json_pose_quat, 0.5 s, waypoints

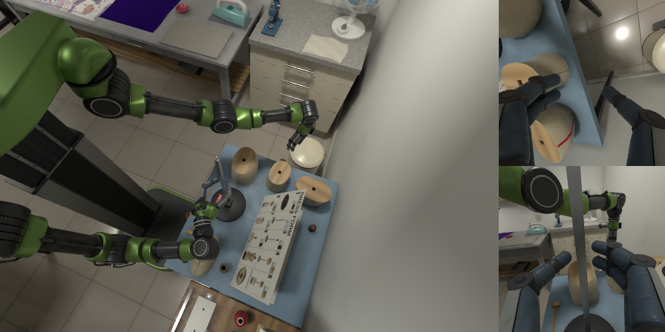R 454 180 1055, 8 100 -1, 100 -8 2, 26, tips 0 -22 145, 12 21 146, -12 21 146. L 649 557 875, -13 -36 -92, 37 85 -38, 55, tips 0 36 145, 12 -36 146, -12 -36 146. Base. Camera 672 -90 1921, -16 39 -91, 92 39 1
{"right": {"position": [0.454, 0.180, 1.055], "rotation": [0.471, -0.519, -0.486, -0.522], "gripper": 0.026, "thumb": [0.000, -0.022, 0.145], "index": [0.012, 0.021, 0.146], "middle": [-0.012, 0.021, 0.146]}, "left": {"position": [0.649, 0.557, 0.875], "rotation": [0.030, -0.197, -0.961, 0.192], "gripper": 0.055, "thumb": [0.000, 0.036, 0.145], "index": [0.012, -0.036, 0.146], "middle": [-0.012, -0.036, 0.146]}, "base": [0.000, 0.000, 0.000]}

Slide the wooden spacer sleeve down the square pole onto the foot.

{"right": {"position": [0.481, 0.131, 1.061], "rotation": [0.407, -0.471, -0.507, -0.596], "gripper": 0.070, "thumb": [0.000, -0.048, 0.145], "index": [0.012, 0.047, 0.147], "middle": [-0.012, 0.047, 0.146]}, "left": {"position": [0.649, 0.552, 0.879], "rotation": [0.027, -0.200, -0.961, 0.189], "thumb": [0.000, 0.037, 0.145]}}
